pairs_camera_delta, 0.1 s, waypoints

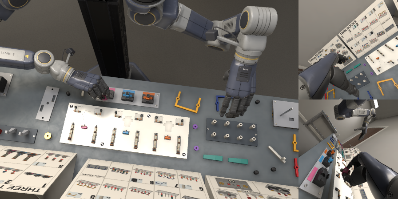R -169 -12 978, 44 68 58, 85 -12 -51, 7, tips 17 32 124, 15 62 125, 7 45 63, -10 43 56, -22 41 51. L 227 -13 786, -3 35 94, 12 -93 35, 96, tips 15 12 123, 21 -106 124, 4 -106 125, -13 -107 122, -28 -104 102. Base. Camera 1006, 2 -35 -93

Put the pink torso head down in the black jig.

R: position x=+7 y=-14 z=-1 rotation rx=-6.6 ry=-3.6 rz=+4.4 grip=-7 thumb thumb_x=+1 thumb_y=+16 thumb_z=-5 index index_x=+3 index_y=-15 index_z=-5 middle middle_x=+0 middle_y=+0 middle_z=+0 ring ring_x=+0 ring_y=+0 ring_z=+0 little little_x=+0 little_y=+0 little_z=+0 | L: position x=+1 y=+1 z=+0 | base forward=+0 left=+0 turn_left=+0.0
